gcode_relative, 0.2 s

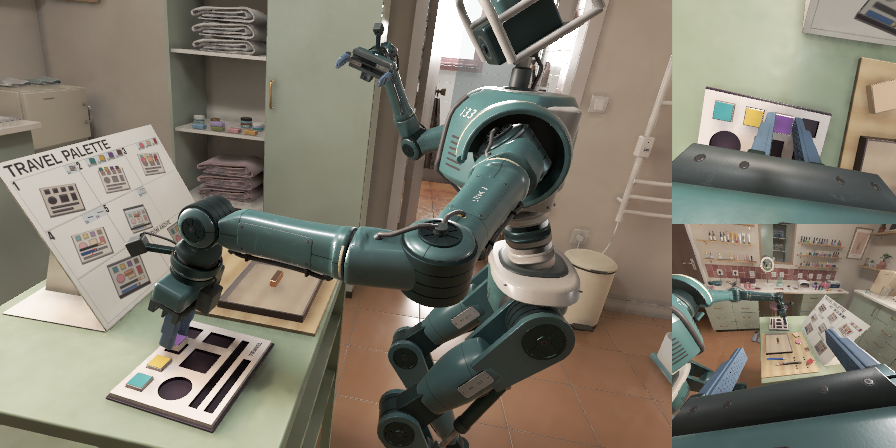R 391 -196 413, 15 96 -24, 95 -8 29, 110. L 525 485 36, 31 -2 -95, -6 -100 0, 25. Base. Camera 191 988 460, 18 -91 -37, -97 -22 8

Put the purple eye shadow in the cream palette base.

T2 G91 G1 X-0.3 Y0.0 Z-5.4 A0.0 B0.0 C0.0 S19.0
